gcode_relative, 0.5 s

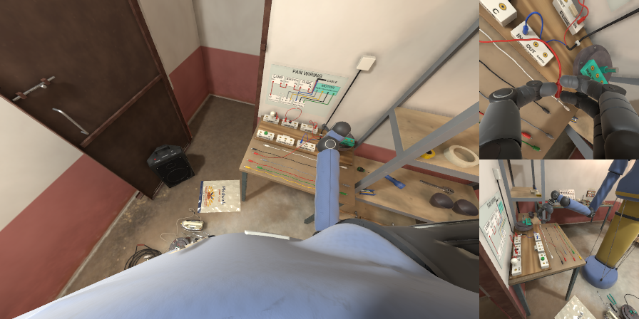R 695 -595 956, 39 -30 -87, 27 -87 42, 3, tips 0 -15 159, 15 10 160, -15 12 161. Base. Camera 123 -12 1734, 53 -4 -84, -8 -100 0

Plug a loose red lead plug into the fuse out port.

G91 G1 X127.5 Y35.8 Z-4.3 A4.3 B-23.6 C-23.1 S0.0
